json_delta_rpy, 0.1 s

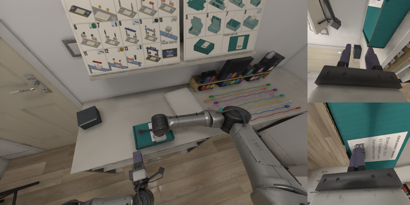R 411 -90 71, 1 0 -100, 100 2 1, 0. L 335 41 95, 100 1 -7, -7 1 -100, 40. Base. Head -14 54. Camera 231 -18 675, 57 -14 -81, -24 -97 0

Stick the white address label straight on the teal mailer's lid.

{"right": {"position": {"x": -0.2, "y": 0.5, "z": -0.3}}}
